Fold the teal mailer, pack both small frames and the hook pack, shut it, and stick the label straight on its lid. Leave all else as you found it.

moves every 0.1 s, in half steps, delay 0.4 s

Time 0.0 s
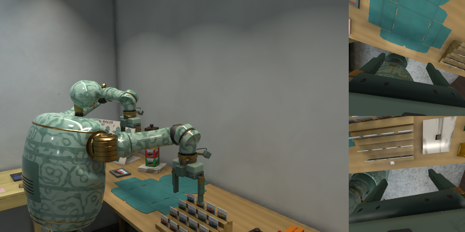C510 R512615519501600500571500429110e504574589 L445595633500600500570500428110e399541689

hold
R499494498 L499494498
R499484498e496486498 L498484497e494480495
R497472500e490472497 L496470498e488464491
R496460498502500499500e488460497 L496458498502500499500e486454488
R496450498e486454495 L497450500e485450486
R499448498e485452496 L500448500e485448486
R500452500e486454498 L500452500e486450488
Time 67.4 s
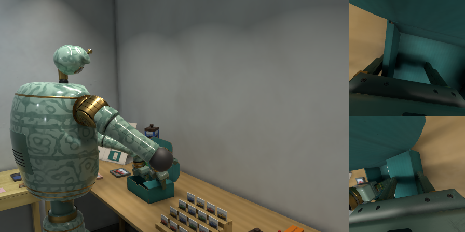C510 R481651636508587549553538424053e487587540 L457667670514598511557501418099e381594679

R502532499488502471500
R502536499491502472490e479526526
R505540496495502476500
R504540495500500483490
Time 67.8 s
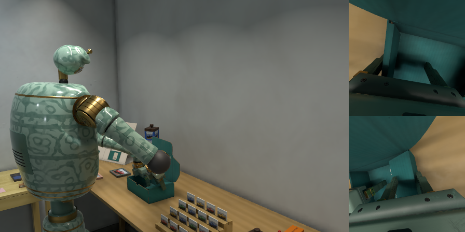C510 R482655636529589536556515419047e484593548 L457667670514598511557501418098e381594679

R509532486500498490475
R510524483499500498490
R504520489498502501491
R505512494498500501486
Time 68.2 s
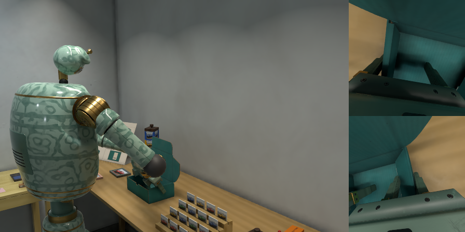C510 R483661635547582532556501417030e479598551 L457667670514598511557501418099e381594679

hold
hold
hold
R502504499499502498496
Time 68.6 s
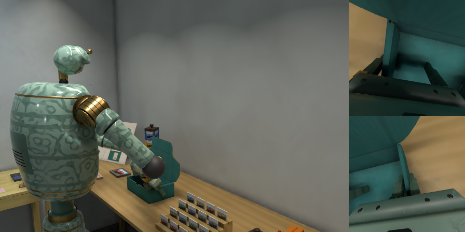C510 R484664633547582533557501418011e480598548 L457667670514598511557501418099e381594679

hold
R502504499500502500504
hold
hold
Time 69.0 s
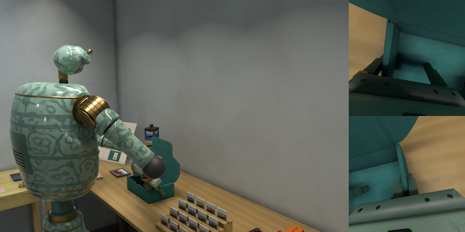C510 R484664633547582533557501418009e480597548 L457667670514598511557501418099e381594679

hold
hold
R502504499499502498517
hold
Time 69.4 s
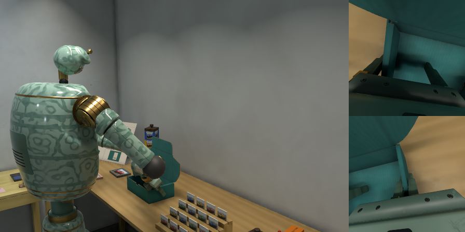C510 R484664633547582533557501418009e480597548 L457667670514598511556501417099e381594679

hold
R502500499
R501498502498500501481
hold
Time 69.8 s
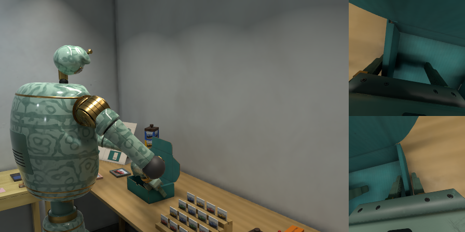C510 R484664633547582533557500418026e479598549 L457667670514598510556501417099e381594679

R503498500500500500500
hold
hold
R500498503500502500497
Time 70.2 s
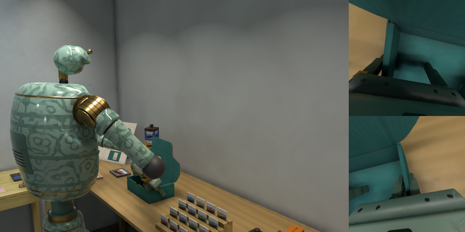C510 R484664632547582533557500418010e479598549 L457667670514598511556501417099e381594679

R500498503500502500497
R500498503500502500497
hold
hold
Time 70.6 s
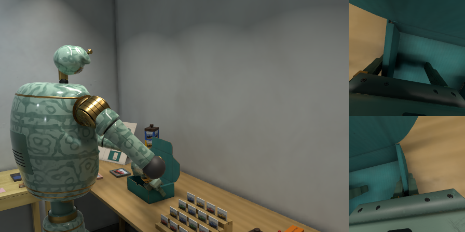C510 R484664632546582533557500418009e480598548 L457667670514598511556501417099e381594679

hold
hold
R502510503 L495470496502500503500
R502520503 L494424495501498502500
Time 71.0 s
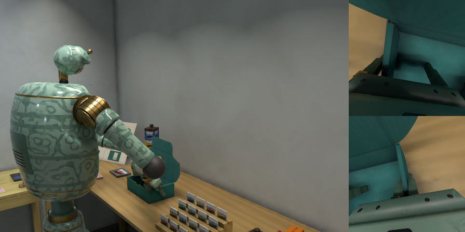C510 R484664632547582533557500418009e480598548 L457667670514598510556501417099e381594679

R503528498 L492398503500494500500
R503536498 L484404515497486500503e485466546
R506538495 L467434542496468501500
R505536494498502501508 L449466568495454504500
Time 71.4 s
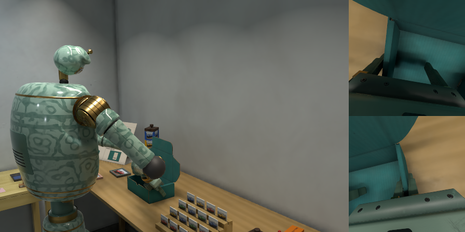C510 R484664633547582533557500418009e479598549 L456660669514599510557501418100e380592682

L442484579494446502500
R506530495498502501510 L442488579494444502500
R508524497502500496503 L442490576494444502500
R509522496504500495497 L445494574494446502503
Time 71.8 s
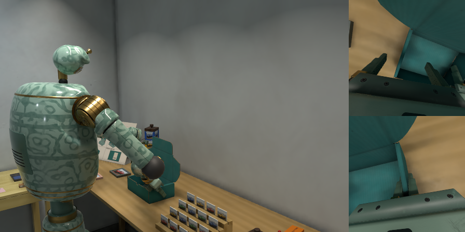C510 R485665633547582533557500418010e479598549 L449645677511599510573498432103e373587692

L448500574494446502500
R509522496500500493500 L452502573495446504504
R509522496492500486500 L454502572495446504500
R511522494487500482500e486514525 L457504572494446502500
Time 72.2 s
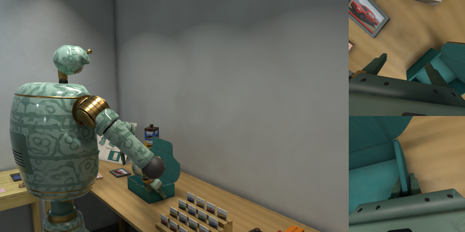C510 R484667632545584532557501418017e479598549 L436643693507599508595496468103e361584700

R509522496491500484500e490510520 L457506572494446502500
R507522500497500490500 L457508572496446501503
L458514571496446501500
L459530566494450502500
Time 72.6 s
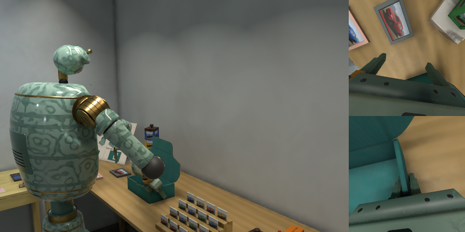C510 R485667632548584527557493418017e478599551 L425643709502600505600497509107e352582704

L470560547496466501500
L485582526498482501500
L497560510
L501522502
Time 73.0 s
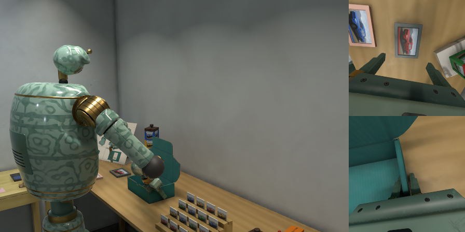C510 R485667632549584526558492419017e479598552 L416647724500600501588500548110e347581705

hold
hold
hold
hold
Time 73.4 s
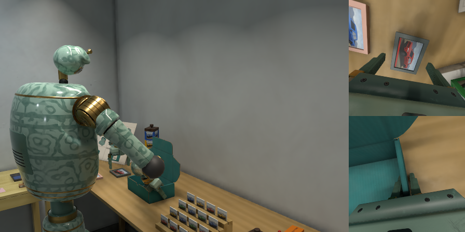C510 R485667632549584526558492419017e479598552 L414658728499600499583501555110e349585703

L504502502
hold
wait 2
R507486502502502493511 L504526502
R508448504505502496500 L507550502
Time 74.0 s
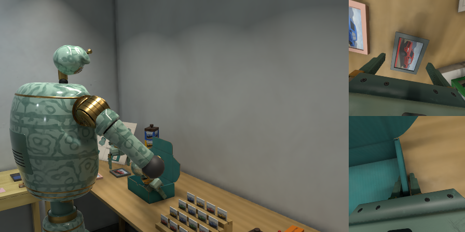C510 R485667632549583526558492419017e479598552 L414658728499600500584501555110e349585703

R506418501508502501500 L504548499
R500412490506502508505e528468474 L499530498
R510422477504502512500e533458468 L496514498
R529434466500502513509 L498506501502500499497
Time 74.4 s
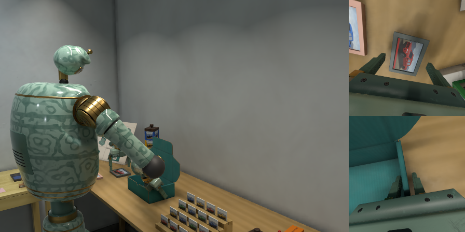C510 R486662632549583527558493419028e480598551 L415664728499600499584501555110e351587701

R545446456495502514500
R556456451491502514508 L502492499500500500497
R559460448491502514500 L502458499
R556464451492504513500 L500430500500500500497
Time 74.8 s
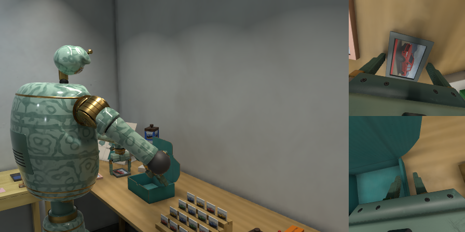C510 R488645628542586529557500418042e486589543 L415668728499600500584500555107e353588699

R532478469 L497446500
R510492490497500502500 L499482498500500500497
hold
L500500500498500501497
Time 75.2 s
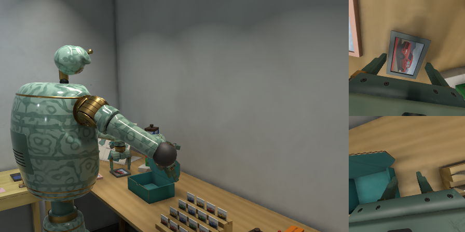C510 R500636617533592523555501417050e491578533 L415660728500600500584500555101e350586702

hold
L499500498500500500497
L498500501
L498500501500500500497
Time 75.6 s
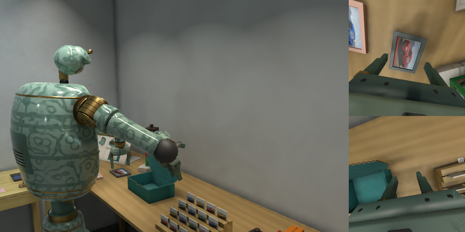C510 R502635616532592522555500417050e492577532 L415658728499600500584501555095e349585702

hold
L499500498500500500497
hold
L500500500500500500497
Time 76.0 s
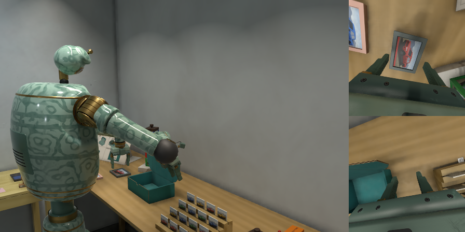C510 R502635616532592522555500417050e492577532 L415658728499600500584501555089e349585702

hold
L500498500500500500497
hold
L500500500502500499497
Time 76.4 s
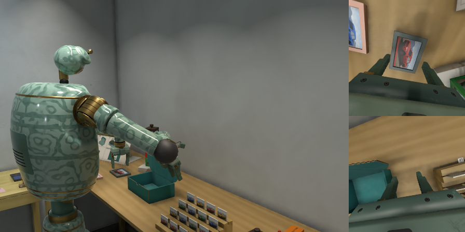C510 R502635616532592522555500417050e492577532 L415658728499600500584501555083e349585702

hold
L499500498500500500497
hold
L499498498500500500497
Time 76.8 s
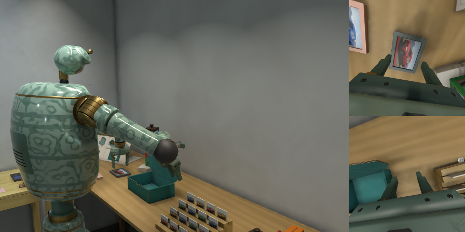C510 R502635616532592522555500417050e492577532 L415658728500600500584500555077e349585702

hold
L500500500500500500497
hold
L500500500500500500497
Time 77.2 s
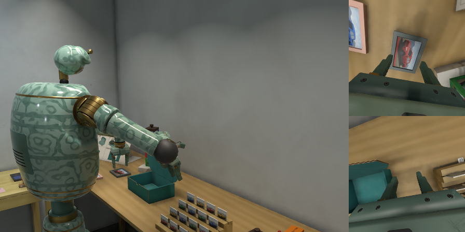C510 R502635616532592522555500417050e492577532 L415658728500600500584500555071e349585702

hold
L499498498500500500497
hold
L500500500500500500497
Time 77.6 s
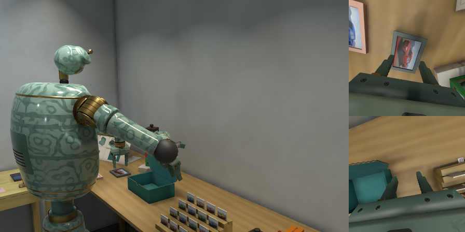C510 R502635616532592522555500417050e492577532 L415658728500600500584500555065e349585702

hold
L500498500500500500497
hold
L497500500500500500497
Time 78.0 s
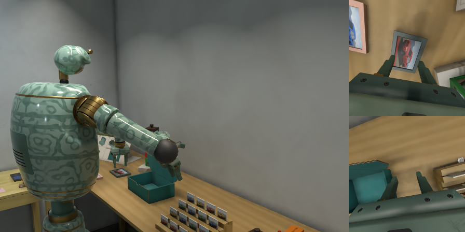C510 R502635616532592522555500417050e492577532 L415658728500600500584500555059e349585702

hold
L500500500500500500497
hold
L500498500500500500497
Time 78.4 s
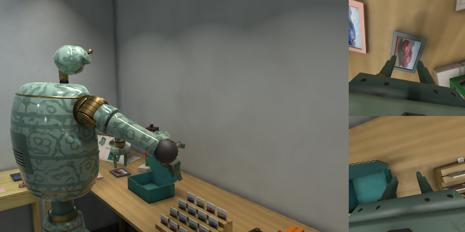C510 R502635616532592522555500417050e492577532 L415658728499600500584500555053e349585702

hold
L499498498500500500497
hold
L500500500500500500497
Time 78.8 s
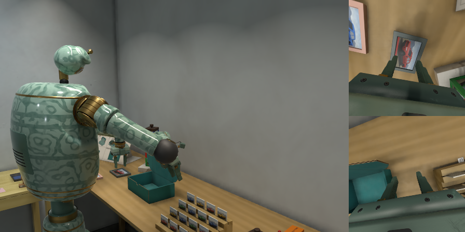C510 R502635616532592522555500417050e492577532 L415658728499600500584501555047e349585702

hold
L500498500500500500497
hold
L499500498500500500497
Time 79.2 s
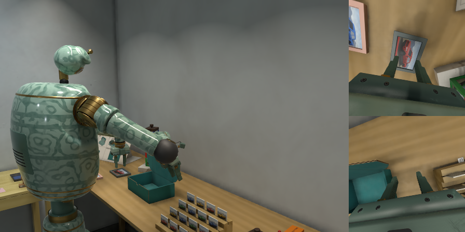C510 R502635616532592522555500417050e492577532 L415658728499600500584501555041e349585702

hold
L500500500500500500497
hold
L500498500500500500497
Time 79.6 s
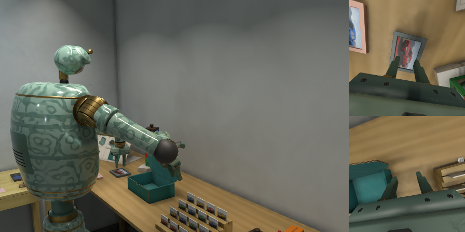C510 R502635616532592522555500417050e492577532 L415658728499600500584501555035e349585702

hold
L499498498500500500497
hold
L500500500500500500497
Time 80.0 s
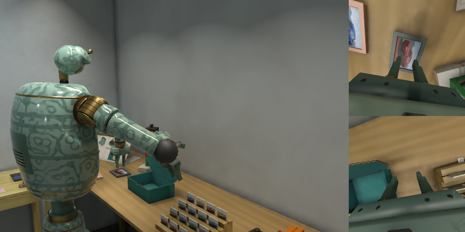C510 R502635616532592522555500417050e492577532 L415658728499600500584501555029e350585702

hold
L500500500502500499497
hold
L499498498500500500497
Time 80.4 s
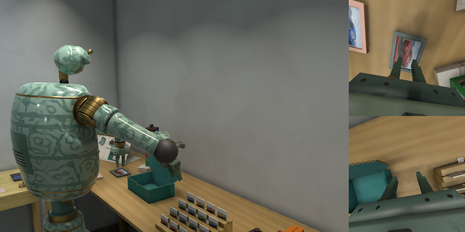C510 R502635616532592522555500417050e492577532 L415658728499600500584501555023e350585702

hold
L500500500500500500497
hold
L499498498500500500497
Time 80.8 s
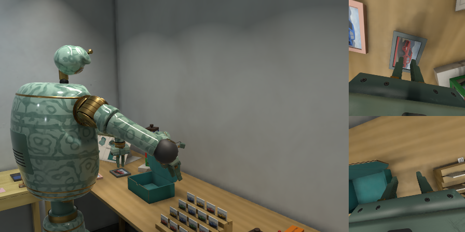C510 R502635616532592522555500417050e492577532 L415658728500600500584500555017e349585702

L499498498
L498500501500500500497
hold
L500498500500500500540
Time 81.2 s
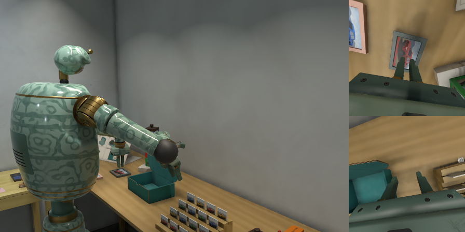C510 R502635616532592522555500417050e492577532 L415658728500600500584500555011e349585702

L500498497500500500540
L499498498500500500540
L500500500500500500540
L500500500500500500540
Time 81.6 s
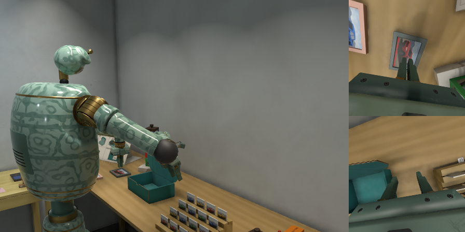C510 R502635616532592522555500417050e492577532 L415658728499600500584500555007e349585702

L500498500500500500534
hold
hold
L499500498
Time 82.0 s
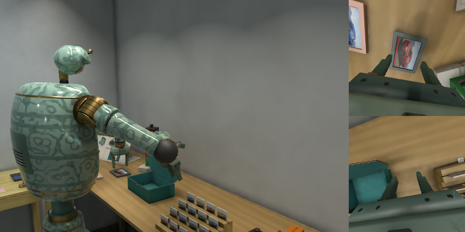C510 R502635616532592522555500417050e492577532 L415658728499600500584500555087e349585702

L499520498
L498546501500502500500
L498552501
L497540500
L499520498
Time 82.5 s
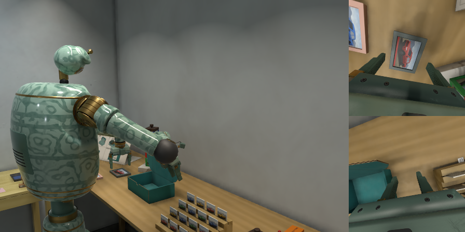C510 R502635616532592522555500417050e492577532 L415658728499600500584500555110e350585702

hold
L500500500
L500500500500500500497
hold
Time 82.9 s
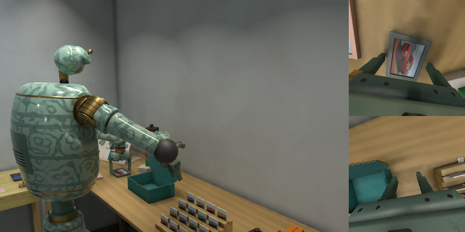C510 R502635616532592522555500417050e492577532 L415668728499600500584501554110e353589699

L500498500500500500497
hold
L499498498500500500497
hold
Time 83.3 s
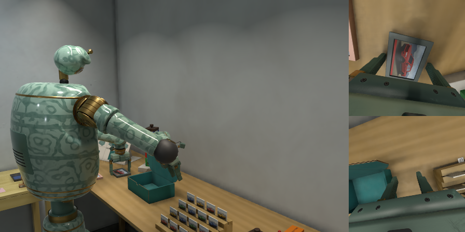C510 R502635616532592522555500417050e492577532 L415669728499600500584501554107e353589699

L500500500500500500497
L500500500
L500500500500500500497
hold
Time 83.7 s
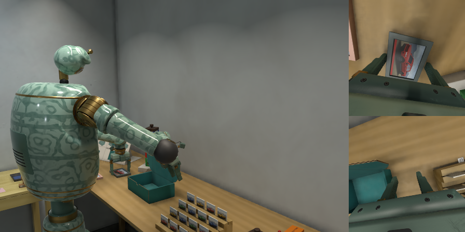C510 R502635616532592522555500417050e492577532 L415668728499600500584501554101e353589699

L499498498500500500497
hold
L500498500500500500497
hold
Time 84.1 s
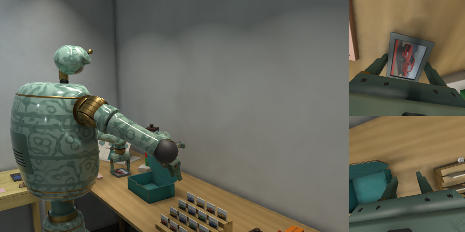C510 R502635616532592522555500417050e492577532 L415669728499600500584501554095e353589699

L502486499
L502450499
L500428500
L498452501
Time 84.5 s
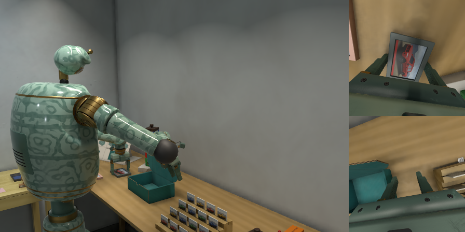C510 R502635616532592522555500417050e492577532 L415668728499600500584501554094e353589699

L498484501500500500500
hold
L500498500
hold
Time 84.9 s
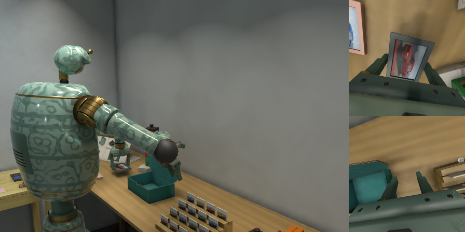C510 R502635616532592522555500417050e492577532 L415658728499600500584501554094e349585702

hold
L498498497
hold
L496498498
L497498500
hold
